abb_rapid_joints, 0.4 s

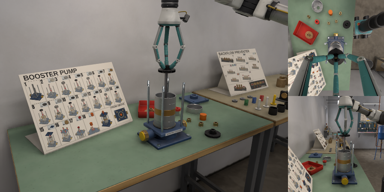R joints 113 -3 -82 86 109 -97 -53, 487 207 296, 0 0 -100, -82 57 0, 17, tips 0 -15 199, 12 7 199, -14 8 199. Torso joints 316. Camera -149 811 458, 75 -58 -31, -61 -79 1
MoveAbsJ [112.7,-3.4,-82.4,86.2,108.6,-97.3,-53.0], vmax, fine, tool0;
g_MoveTo 17.0;
Set_thumb [0.0,-14.8,198.9];
Set_index [12.0,7.4,198.8];
Set_middle [-13.8,7.7,198.8];
Set_torso [316.0];

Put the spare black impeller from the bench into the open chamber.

MoveAbsJ [110.7,-3.0,-83.8,88.2,106.8,-95.5,-52.2], vmax, fine, tool0;
g_MoveTo 1.5;
Set_thumb [0.0,-10.4,197.7];
Set_index [5.0,3.5,196.1];
Set_middle [-6.7,4.5,196.6];
